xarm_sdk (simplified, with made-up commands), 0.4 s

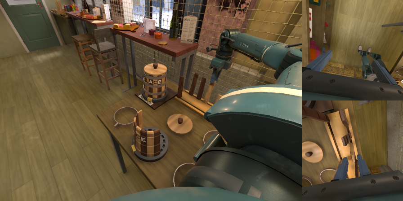R 306 -710 1042, 0 0 -100, -2 -100 0, 26. L 372 411 1297, 0 0 -100, 0 -100 0, 110. Base. Head -43 41. Camera 91 -58 1423, 55 -51 -66, -68 -73 0
right.set_servo_cartesian([306.0, -709.6, 1042.5, -179.9, 0.0, -1.3])
right.set_gripper_position(201)
left.set_servo_cartesian([371.6, 411.4, 1296.9, 180.0, 0.0, 0.0])
left.set_gripper_position(850)
base.move(0.0, 0.0, 0.0)
head.move(-43.0, 41.2)

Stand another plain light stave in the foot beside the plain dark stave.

right.set_servo_cartesian([307.4, -710.9, 1023.2, -180.0, 0.0, -1.3])
left.set_servo_cartesian([371.7, 411.6, 1296.8, 180.0, 0.0, 0.0])
base.move(0.0, 0.1, 0.0)
head.move(-42.9, 41.2)
